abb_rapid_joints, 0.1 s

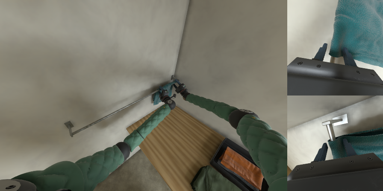R joints 68 27 -94 48 61 50 115, 1126 -192 1169, 69 61 39, 26 29 -92, 51. L joints 32 -2 -40 82 -69 -67 -19, 951 -33 1170, 90 43 8, 6 6 -100, 51. Torso joints 932. Base. Head 9 37. Camera 155 8 1704, 78 12 -61, 15 -99 0
T_ROB_R: MoveAbsJ [68.4,27.2,-93.7,48.0,61.3,49.6,115.2], vmax, fine, tool0;
T_ROB_R: g_MoveTo 50.8;
T_ROB_L: MoveAbsJ [32.3,-2.2,-39.7,81.9,-68.6,-67.2,-18.7], vmax, fine, tool0;
T_ROB_L: g_MoveTo 50.6;
Set_torso [932.2];
Set_base [0.0,0.0,0.0];
Set_head [8.6,37.2];

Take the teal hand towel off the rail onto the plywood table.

T_ROB_R: MoveAbsJ [68.5,27.1,-93.7,47.9,61.2,49.6,115.3], vmax, fine, tool0;
Set_base [0.1,0.0,0.0];
